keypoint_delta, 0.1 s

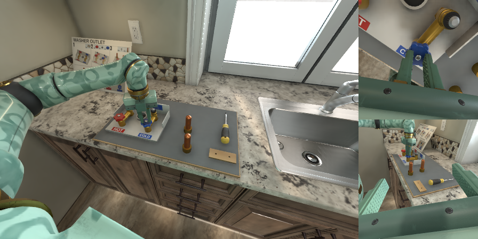R 376 205 63, -77 7 64, 59 -31 75, 110. L -138 379 398, 0 100 0, 98 0 19, 18. Base. Camera 470, 0 69 72, 100 0 0

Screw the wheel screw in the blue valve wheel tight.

R500500500 L500499500491501519510501482 B500500500
